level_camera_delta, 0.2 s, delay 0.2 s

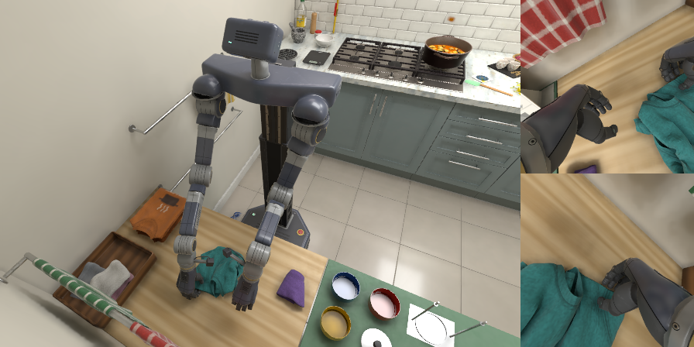R -315 1099 364, 15 97 17, -30 21 -93, 25, tips 15 27 124, 21 67 126, 5 67 126, -12 67 121, -28 69 109. L -128 1015 311, -9 97 22, 39 -17 91, 31, tips 15 -24 125, 21 -70 125, 4 -70 125, -13 -70 122, -28 -72 109. Base. Camera 1899, -4 75 66, 100 6 0

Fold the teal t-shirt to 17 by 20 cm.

R500501501500500500485t500506500i500491500m499492500r500494500l500492500 L500500500500500500501t500500500m500499500r500500500 B500500500
